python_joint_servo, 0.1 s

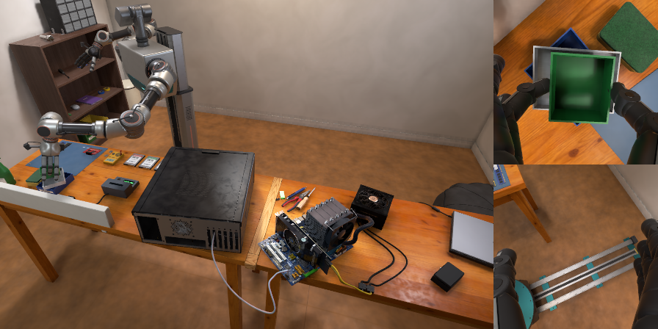R joints 78 147 -85 138 -59 38 -126, 285 -480 278, 73 15 -66, 22 -97 2, 126, tips 0 -75 145, 23 74 147, 0 74 147, -23 74 147. L joints 67 39 -59 72 -118 79 -73, 721 288 103, 36 -5 -93, -15 -99 0, 59, tips 0 45 145, 23 -78 145, 0 -32 146, -23 -78 145. Torso joints 609. Base. Camera 715 1716 944, -51 -62 -60, -77 64 0
right.servo_j([1.362, 2.562, -1.481, 2.406, -1.032, 0.661, -2.202])
right.gripper.move(0.126)
right.move_thumb(0.000, -0.075, 0.145)
right.move_index(0.023, 0.074, 0.147)
right.move_middle(0.000, 0.074, 0.147)
right.move_ring(-0.023, 0.074, 0.147)
left.servo_j([1.176, 0.687, -1.027, 1.257, -2.061, 1.382, -1.267])
left.gripper.move(0.059)
left.move_thumb(0.000, 0.045, 0.145)
left.move_index(0.023, -0.078, 0.145)
left.move_middle(0.000, -0.032, 0.146)
left.move_ring(-0.023, -0.078, 0.145)
torso.move(0.609)
base.move(0.000, 0.000, 0.000)

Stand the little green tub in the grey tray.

right.servo_j([1.361, 2.562, -1.480, 2.407, -1.033, 0.660, -2.200])
left.servo_j([1.157, 0.693, -1.025, 1.251, -2.062, 1.354, -1.276])
left.gripper.move(0.044)
left.move_thumb(0.000, 0.035, 0.144)
left.move_middle(0.000, -0.019, 0.144)
